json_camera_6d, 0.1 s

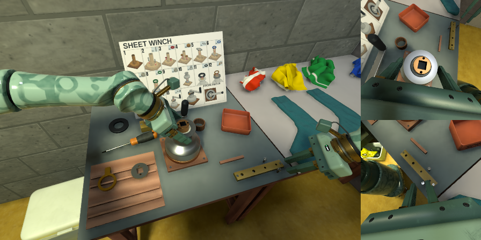R 327 134 507, -56 47 68, 24 -69 68, 24. L 5 25 526, 59 42 69, 29 69 -66, 88. Base. Head 6 46. Camera 1296, 0 -70 -72
{"right": {"position": [0.327, 0.134, 0.507], "rotation": [-0.791, -0.547, -0.273, 0.242, -0.690, 0.682], "gripper": 0.024}, "left": {"position": [0.005, 0.025, 0.526], "rotation": [0.756, -0.590, -0.284, 0.288, 0.689, -0.665], "gripper": 0.088}, "base": [0.000, 0.000, 0.000], "head": [0.100, 0.797]}

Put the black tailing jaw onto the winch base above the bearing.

{"right": {"position": [0.327, 0.134, 0.507], "rotation": [-0.791, -0.547, -0.273, 0.242, -0.690, 0.682], "gripper": 0.024}, "left": {"position": [0.000, 0.019, 0.517], "rotation": [0.757, -0.588, -0.284, 0.288, 0.690, -0.664], "gripper": 0.088}, "base": [0.000, 0.000, 0.000], "head": [0.102, 0.797]}
